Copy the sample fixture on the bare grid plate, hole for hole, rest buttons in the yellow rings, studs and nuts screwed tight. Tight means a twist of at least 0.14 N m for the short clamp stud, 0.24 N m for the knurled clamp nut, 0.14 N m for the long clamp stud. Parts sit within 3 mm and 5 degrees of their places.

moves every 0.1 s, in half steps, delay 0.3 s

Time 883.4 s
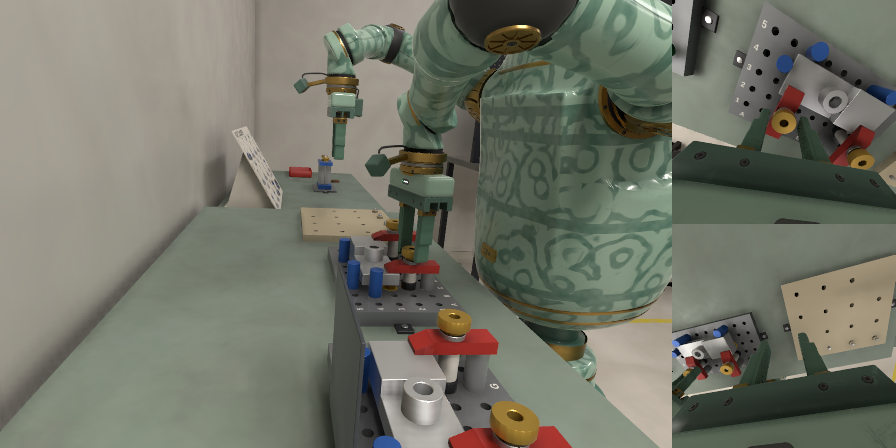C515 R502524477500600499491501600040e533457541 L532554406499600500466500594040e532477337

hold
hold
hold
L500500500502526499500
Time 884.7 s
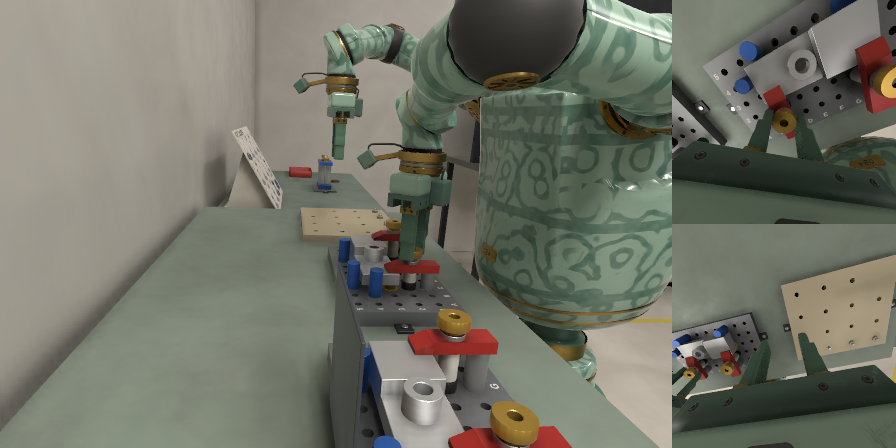C515 R502524477500600499491501600040e533457541 L532554405500600499564501577031e532484335

L502498504502614499500
L502498504502616499500
L502498504502614499500
L502498504502616499500
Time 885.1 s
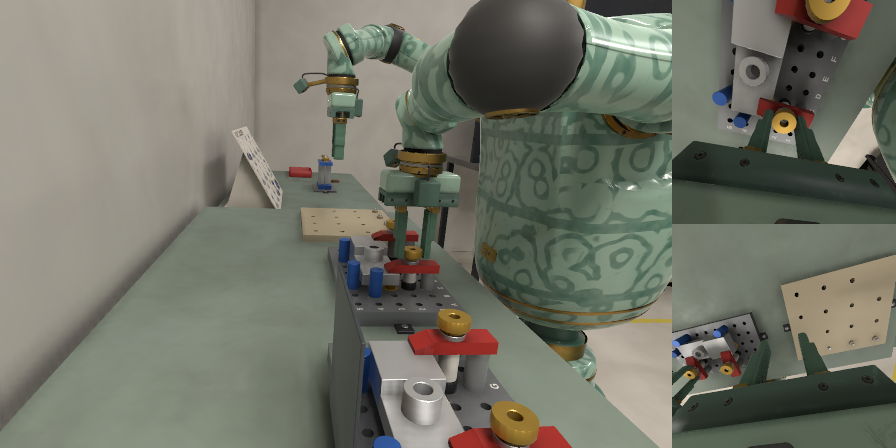C515 R502524477500600499491501600040e533457541 L532554405499600499600501505031e533490334

L502498504500614500500e504536498
L502498504500614500500
L502498504502616499500
L501498502502614499500
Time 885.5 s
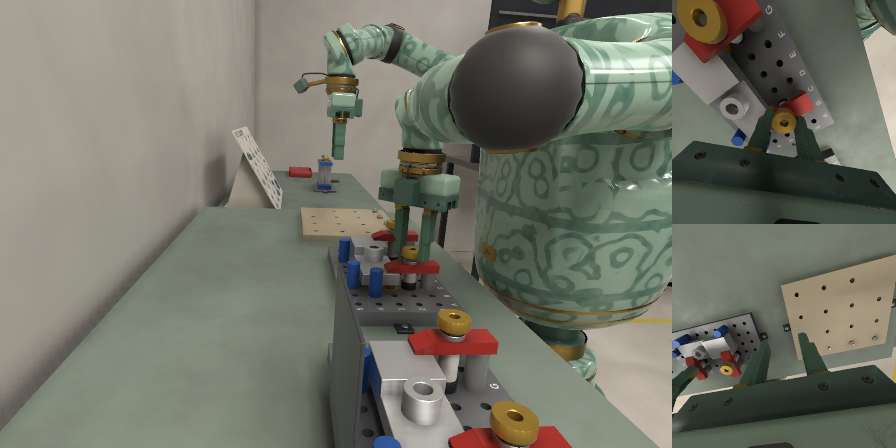C515 R502524477500600499491501600040e533457541 L531554405500600499570500429031e534497334

L501498502503614501500
L501498502503614501500e508538503
L501498502500614500500
L501498502500614500500
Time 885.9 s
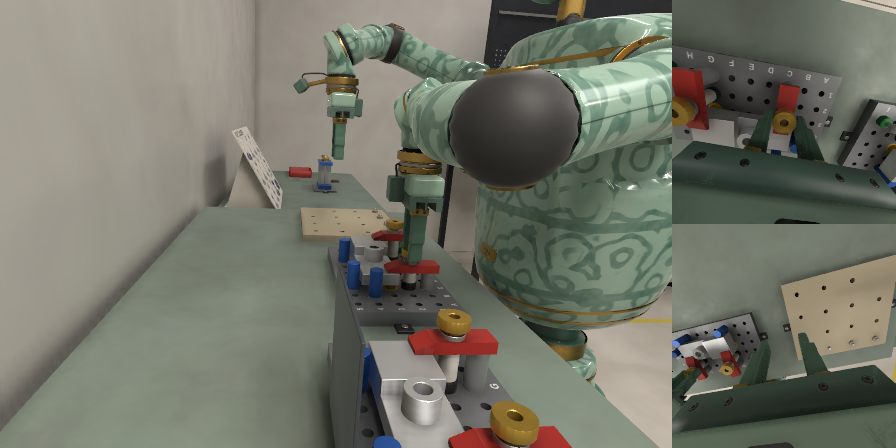C515 R502524477500600499491501600040e533457541 L531554405500600499495499400031e535503334

L501498502503616501500e513540505
L501498502503614501500
L501498502502616499500
L500500500500614500500e510536511
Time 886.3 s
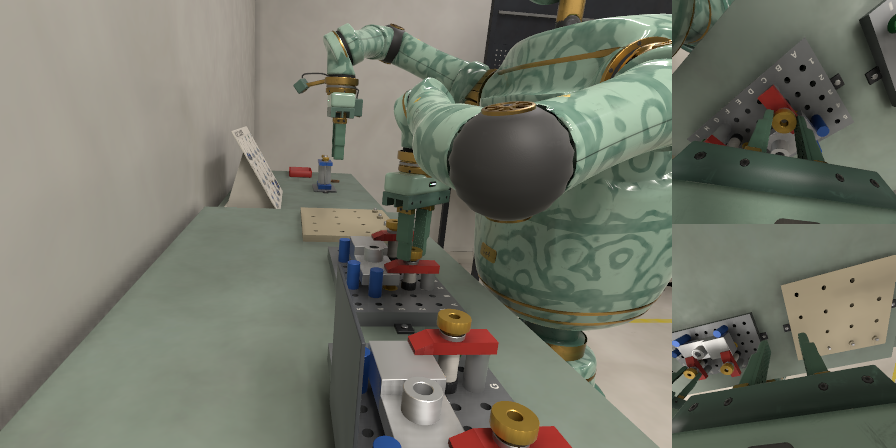C515 R502524477500600499491501600040e533457541 L532554406499600499423499437031e536510335

L500500500500614500500
L500500500500614500500
L500500500500592500511
L498500501500546500500
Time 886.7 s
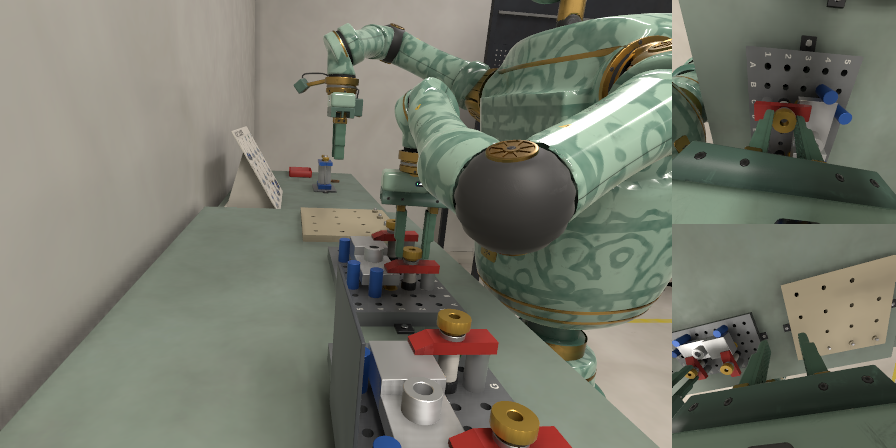C515 R502524477500600499491501600040e533457541 L532554406499600500401499514029e538518336

L500500500
hold
L502498499500474500500e502500499
L502498499500432500500
